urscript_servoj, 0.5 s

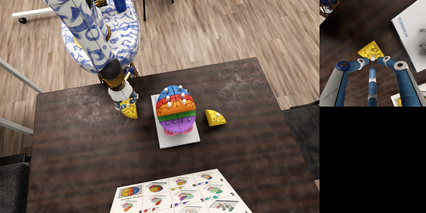R joints -4 29 9 139 -19 12 11, 354 64 849, 0 1 -100, 95 32 1, 23, tips 0 -19 146, 17 10 147, -17 9 146. Torso joints 573. Base. Camera 709 138 1566, -38 8 -92, 27 96 -3
servoj([-0.0690, 0.5136, 0.1509, 2.4228, -0.3248, 0.2148, 0.1932])
rq_move(213)
set_thumb([0.000, -0.019, 0.146])
set_index([0.017, 0.010, 0.147])
set_middle([-0.017, 0.009, 0.146])
set_torso([0.573])
set_base([0.000, 0.000, 0.0000])

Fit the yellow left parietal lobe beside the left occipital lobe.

servoj([-0.1202, 0.5451, 0.1090, 2.4165, -0.3414, 0.1910, 0.2165])
rq_move(212)
set_index([0.018, 0.010, 0.146])
set_middle([-0.018, 0.009, 0.146])
set_base([0.000, 0.000, -0.0001])
